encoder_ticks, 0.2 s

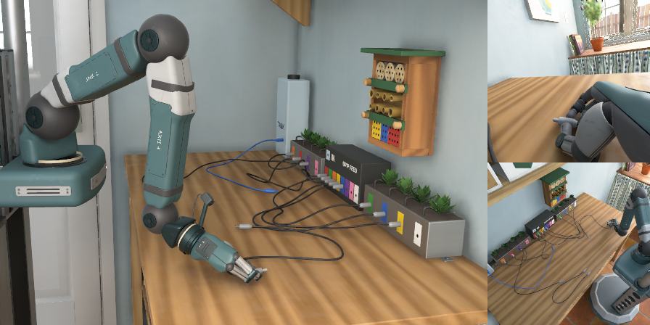R joints 32 54 134 -73 63, 498 -226 -1, 80 14 -59, 22 -97 6, 2, tips 18 34 106, 18 58 108, 7 44 64. Torso joints 649. Base. Camera 372 -1303 479, 8 97 -22, 100 -8 2
2408,2667,3574,1219,2769,2,18,34,106,18,58,108,7,44,64,649,0,0,2048

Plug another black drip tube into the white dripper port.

2408,2671,3570,1220,2773,0,19,43,102,20,49,103,7,44,66,649,0,0,2048
